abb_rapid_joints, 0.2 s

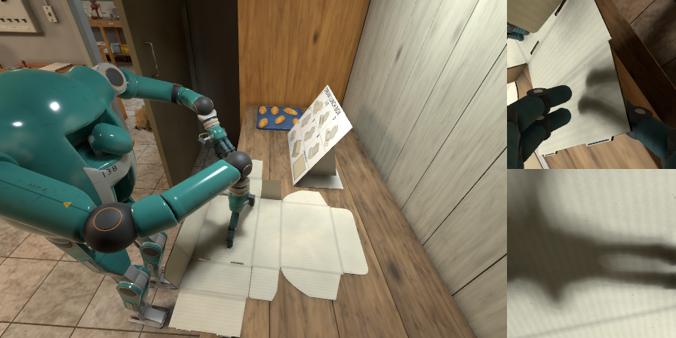R joints 74 24 -57 67 68 -92 -26, 531 -52 9, 0 1 -100, 20 98 1, 126, tips 0 -88 137, 12 84 140, -12 84 140. L joints 31 63 -28 124 60 -65 13, 444 197 56, 45 -39 -80, -60 53 -60, 36, tips 0 28 146, 12 -26 147, -12 -26 147. Torso joints 486. Base. Camera 614 -509 599, -8 78 -62, 99 11 2
T_ROB_R: MoveAbsJ [74.3,24.1,-57.3,66.8,67.7,-92.1,-26.0], vmax, fine, tool0;
T_ROB_R: g_MoveTo 126.1;
T_ROB_R: Set_thumb [0.0,-87.9,137.5];
T_ROB_R: Set_index [11.5,84.3,139.8];
T_ROB_R: Set_middle [-11.5,83.8,140.0];
T_ROB_L: MoveAbsJ [30.9,62.5,-28.1,124.2,60.4,-64.9,12.8], vmax, fine, tool0;
T_ROB_L: g_MoveTo 36.4;
T_ROB_L: Set_thumb [0.0,27.7,145.6];
T_ROB_L: Set_index [11.5,-25.6,147.0];
T_ROB_L: Set_middle [-11.5,-26.1,147.0];
Set_torso [486.3];
Set_base [0.0,0.0,0.0];

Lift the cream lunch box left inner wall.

T_ROB_R: MoveAbsJ [74.2,23.5,-58.0,65.7,67.4,-91.7,-26.8], vmax, fine, tool0;
T_ROB_R: Set_thumb [0.0,-75.9,143.2];
T_ROB_R: Set_index [11.5,76.8,143.7];
T_ROB_R: Set_middle [-11.5,77.2,143.8];
T_ROB_L: MoveAbsJ [35.9,63.4,-26.9,124.4,68.3,-66.6,8.2], vmax, fine, tool0;
T_ROB_L: g_MoveTo 36.3;
T_ROB_L: Set_thumb [0.0,27.6,145.4];
T_ROB_L: Set_index [11.5,-25.7,146.9];
T_ROB_L: Set_middle [-11.5,-26.3,147.0];
Set_torso [485.5];
Set_base [-0.1,0.0,0.0];
